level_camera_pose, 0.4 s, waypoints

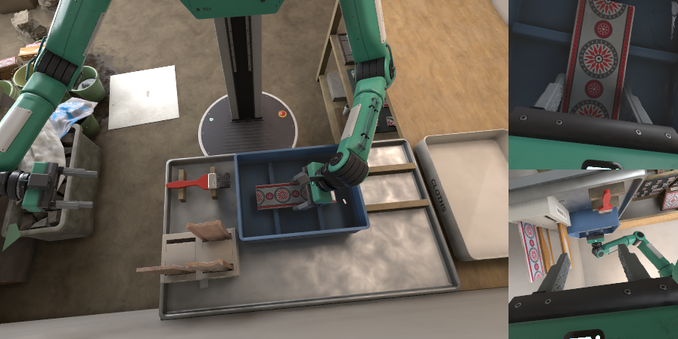R -432 621 219, 90 42 8, -9 0 100, 70. L 104 771 247, -52 85 -4, -9 0 100, 75. Base. Camera 1570, -3 92 40, 100 3 0
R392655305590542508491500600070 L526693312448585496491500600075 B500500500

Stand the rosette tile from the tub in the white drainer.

L526691312448585496491500600065
